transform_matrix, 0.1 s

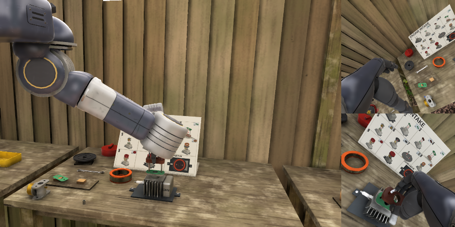R 549 -355 151, -1 0 -100, 100 3 -1, 31, tips 15 22 125, 21 68 125, 5 68 125, -12 67 122, -28 65 109. L 427 29 522, 0 0 -100, -100 0 0, 96, tips 15 12 123, 21 -106 124, 4 -106 125, -13 -107 122, -28 -104 102. Base. Camera -464 -588 533, 97 17 -18, 18 -98 3
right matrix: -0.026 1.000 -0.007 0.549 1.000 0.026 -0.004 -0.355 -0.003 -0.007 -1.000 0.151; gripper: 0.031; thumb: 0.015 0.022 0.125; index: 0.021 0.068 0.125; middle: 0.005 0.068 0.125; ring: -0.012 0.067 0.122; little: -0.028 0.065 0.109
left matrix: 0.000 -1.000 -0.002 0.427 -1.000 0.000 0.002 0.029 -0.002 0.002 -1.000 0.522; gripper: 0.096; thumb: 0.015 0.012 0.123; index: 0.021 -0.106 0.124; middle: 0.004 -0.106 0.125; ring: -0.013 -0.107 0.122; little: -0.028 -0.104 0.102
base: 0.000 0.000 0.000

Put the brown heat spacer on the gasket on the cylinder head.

right matrix: -0.026 1.000 -0.005 0.550 1.000 0.026 -0.005 -0.355 -0.004 -0.005 -1.000 0.123; gripper: 0.017; thumb: 0.015 0.037 0.122; index: 0.021 0.060 0.123; middle: 0.004 0.065 0.124; ring: -0.012 0.063 0.121; little: -0.028 0.066 0.109
left matrix: 0.000 -1.000 -0.002 0.427 -1.000 0.000 0.001 0.029 -0.001 0.002 -1.000 0.522
